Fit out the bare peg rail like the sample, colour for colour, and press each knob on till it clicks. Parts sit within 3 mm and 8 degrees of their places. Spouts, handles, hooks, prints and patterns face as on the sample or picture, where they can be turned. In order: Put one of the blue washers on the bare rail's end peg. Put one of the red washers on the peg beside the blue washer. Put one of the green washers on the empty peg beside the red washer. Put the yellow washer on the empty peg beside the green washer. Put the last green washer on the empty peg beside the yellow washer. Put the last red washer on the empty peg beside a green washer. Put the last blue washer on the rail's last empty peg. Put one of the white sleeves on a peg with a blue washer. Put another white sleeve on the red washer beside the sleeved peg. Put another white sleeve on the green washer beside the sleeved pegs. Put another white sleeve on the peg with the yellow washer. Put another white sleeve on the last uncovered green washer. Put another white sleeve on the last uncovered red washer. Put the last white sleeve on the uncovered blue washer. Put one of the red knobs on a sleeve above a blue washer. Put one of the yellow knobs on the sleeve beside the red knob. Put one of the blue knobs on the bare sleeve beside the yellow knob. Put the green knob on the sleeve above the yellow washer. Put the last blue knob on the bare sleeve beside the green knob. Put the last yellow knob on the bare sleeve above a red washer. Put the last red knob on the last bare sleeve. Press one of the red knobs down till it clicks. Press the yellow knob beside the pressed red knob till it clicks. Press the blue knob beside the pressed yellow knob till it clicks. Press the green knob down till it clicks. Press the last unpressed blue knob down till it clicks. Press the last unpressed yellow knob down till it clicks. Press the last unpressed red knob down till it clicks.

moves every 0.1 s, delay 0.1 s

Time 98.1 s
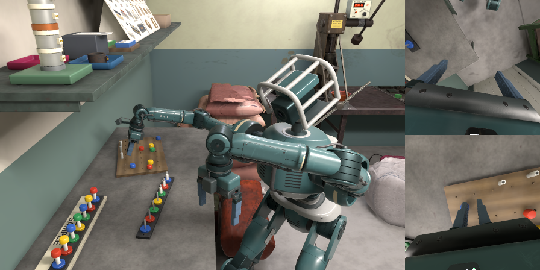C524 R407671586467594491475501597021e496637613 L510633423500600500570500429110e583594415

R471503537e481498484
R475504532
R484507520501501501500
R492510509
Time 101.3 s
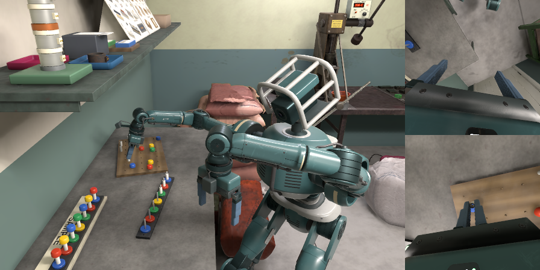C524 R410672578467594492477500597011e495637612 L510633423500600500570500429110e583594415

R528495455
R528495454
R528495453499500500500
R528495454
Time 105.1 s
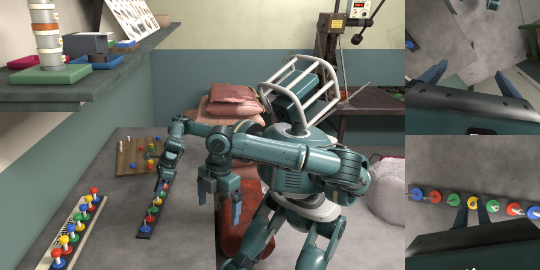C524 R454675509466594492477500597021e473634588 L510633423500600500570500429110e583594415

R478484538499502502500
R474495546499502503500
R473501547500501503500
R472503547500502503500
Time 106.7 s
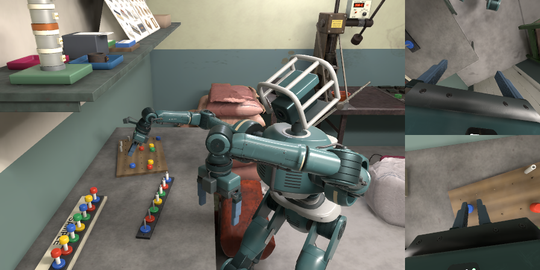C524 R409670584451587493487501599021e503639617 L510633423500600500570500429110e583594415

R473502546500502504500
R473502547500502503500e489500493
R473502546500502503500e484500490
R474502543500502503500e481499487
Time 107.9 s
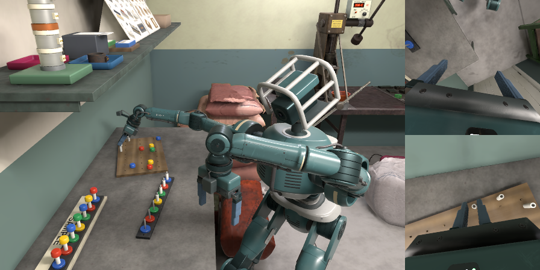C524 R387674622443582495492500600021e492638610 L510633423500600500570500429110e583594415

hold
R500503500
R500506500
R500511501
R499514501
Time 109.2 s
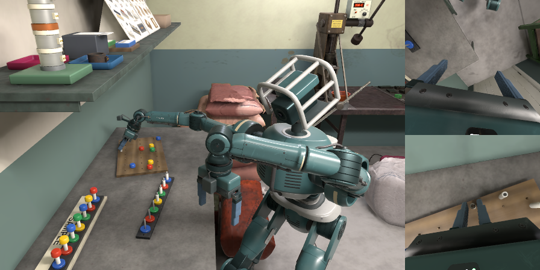C524 R387681622443582495492500600017e492638610 L510633423500600500570500429110e583594415

hold
R500499499
R500494499500500500497
R502488496
R508485483
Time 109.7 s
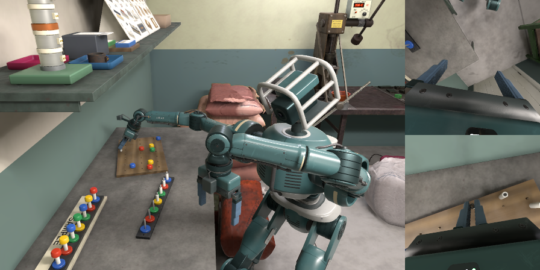C524 R387680622443582495492500600011e492638610 L510633423500600500570500429110e583594415

R515484470e518505512
R520488459
R523493452
R525497450500500500500
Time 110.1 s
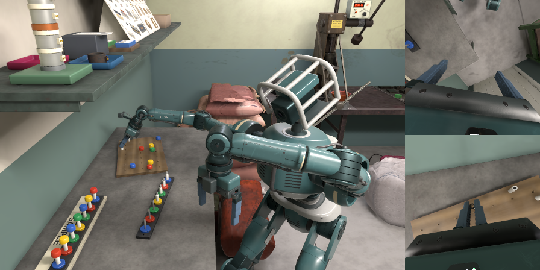C524 R393673610443582495492500600011e499639615 L510633423500600500570500429110e583594415

R525496449
R525496449e508501504
R524496449e502502501
R524496450500500500500e498499499
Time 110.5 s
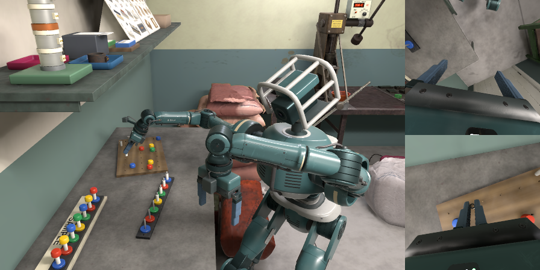C524 R404672589442582495492500600011e504639618 L510633423500600500570500429110e583594415

R524496449e496498498
R525496449e492498496
R525497449e487498493
R524496449e483498490
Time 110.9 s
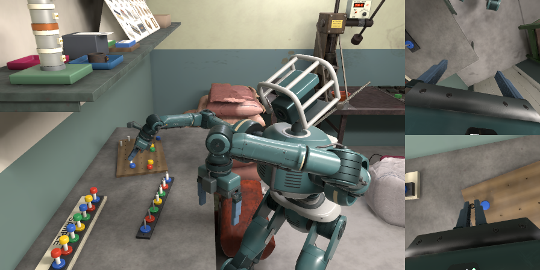C524 R415670567442582496492500600011e503638617 L510633423500600500570500429110e583594415

R524496450
R524496450
R525497450
R524495449499500500500
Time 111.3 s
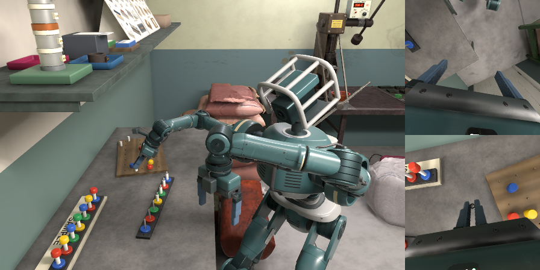C524 R426668545443582496492500600011e494637612 L510633423500600500570500429110e583594415

R524495450
R525496449
R525496449500500500500
R524496450
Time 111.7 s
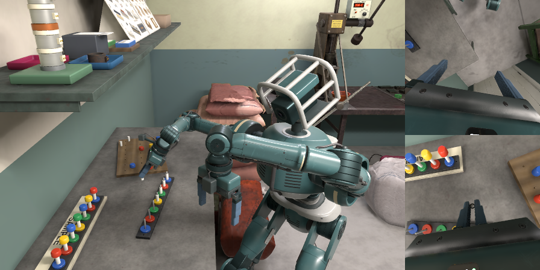C524 R437666524443582495492500600011e481635599 L510633423500600500570500429110e583594415

R524496450e472492451
R523497452e476491451
R521498458e482493455
R514504473e490497471
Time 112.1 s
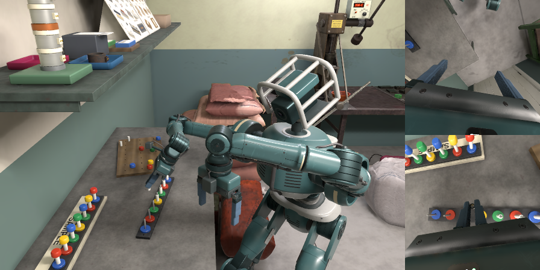C524 R447665502443582496492500600011e469631578 L510633423500600500570500429110e583594415

R506508487
R501507496
R500503499
hold
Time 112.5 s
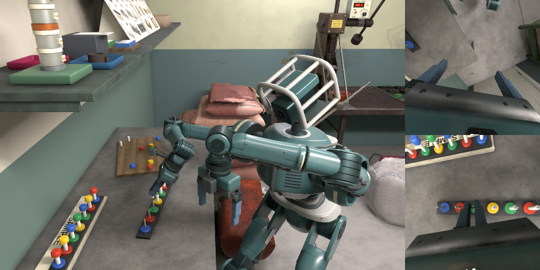C524 R451667495443582496493500600011e466631570 L510633423500600500570500429110e583594415

hold
R501503501
R501506501
R501508501500500501500
R501509501
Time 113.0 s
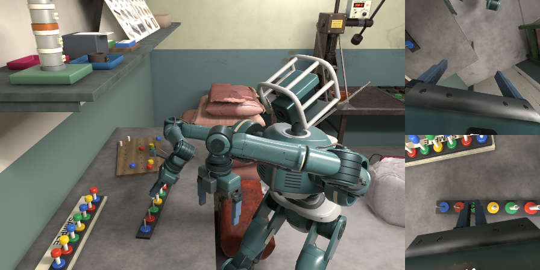C524 R451668495443582496492500600011e466632570 L510633423500600500570500429110e583594415

R500512501
R500515500
R500518500
R500519500
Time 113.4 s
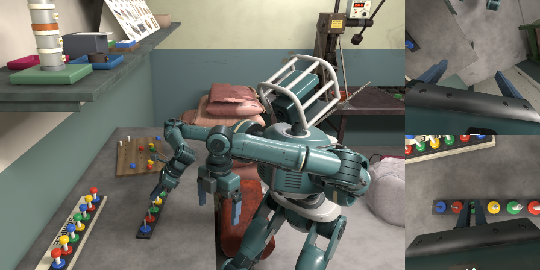C524 R452672495442582496492500600011e466633570 L510633423500600500570500429110e583594415

R500516500
R501511500
R501505500
hold
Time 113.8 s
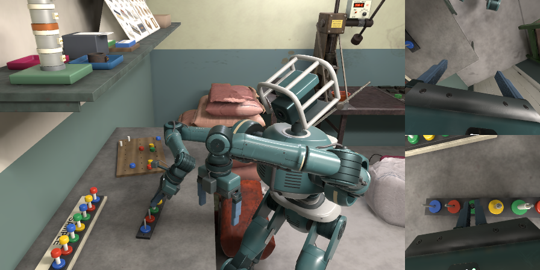C524 R452680495442582496493500600011e466636571 L510633423500600500570500429110e583594415

hold
R501501500500500499510
R501500500
R500494500
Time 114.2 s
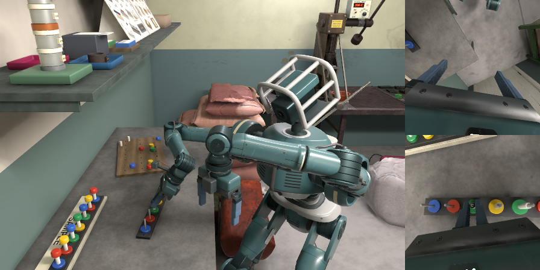C524 R452681495443582496492500600018e466636571 L510633423500600500570500429110e583594415

R499485500
R499474503
R496466508500501500500
R490472522500504501500
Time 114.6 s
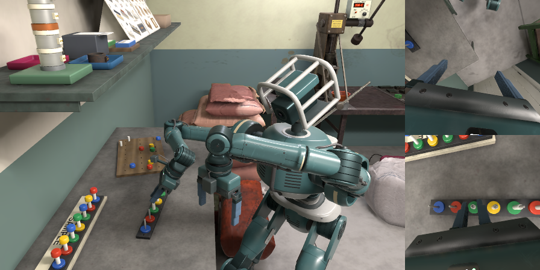C524 R451672496443582496493500600021e466634571 L510633423500600500570500429110e583594415

R482483537500506502500
R479494546500507502500
R478499548500508501500
R478502549500508501500
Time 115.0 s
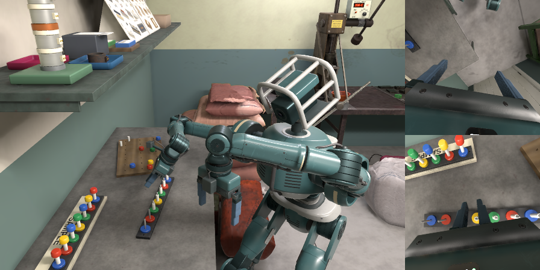C524 R444666512441581500501500600021e471633583 L510633423500600500570500429110e583594415

R477502548500508502500
R477502548501508502500
R478502548501508502500
R478501549500508502500
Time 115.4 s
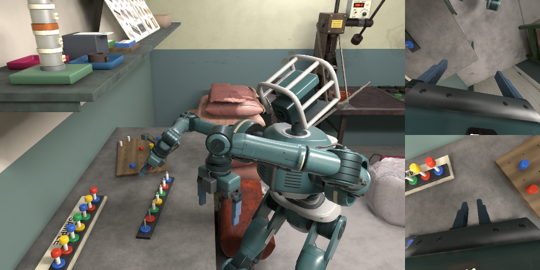C524 R434667533440579508513500599021e481635599 L510633423500600500570500429110e583594415

R478502548500508501500e523504523
R478502548501508501500e521506518 Le500502500
R478502548501508502500
R478501548501509502500
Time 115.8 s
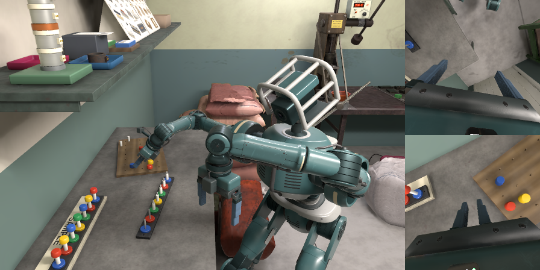C524 R425668551440578514523500597021e491637609 L510633423500600500570500429110e583595415

R478502548501509502500
R478502548501508502500
R479502548501508501500e512503507
R478501548501508501500e509504505
